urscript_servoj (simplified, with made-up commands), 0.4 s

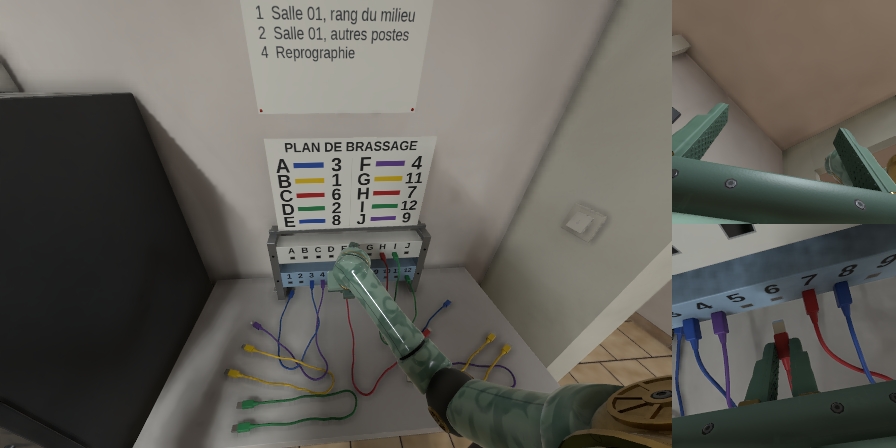R joints 26 10 -12 97 35 -112 67, 547 -268 931, 45 -18 -87, -36 -93 1, 13. L joints -20 14 25 133 -143 -79 -82, 219 349 1301, 0 -14 99, -90 -44 -6, 110. Torso joints 408. Base. Head -25 32. Camera 125 -38 1467, 77 -36 -53, -42 -91 0
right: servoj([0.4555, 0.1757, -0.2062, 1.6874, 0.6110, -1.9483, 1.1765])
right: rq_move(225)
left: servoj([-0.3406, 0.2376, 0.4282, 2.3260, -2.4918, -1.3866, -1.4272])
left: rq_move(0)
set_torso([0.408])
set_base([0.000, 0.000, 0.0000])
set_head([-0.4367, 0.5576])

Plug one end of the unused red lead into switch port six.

right: servoj([0.5054, 0.2013, -0.2245, 1.5551, 0.5938, -1.8326, 1.1307])
right: rq_move(255)
left: servoj([-0.3407, 0.2373, 0.4282, 2.3259, -2.4913, -1.3878, -1.4266])
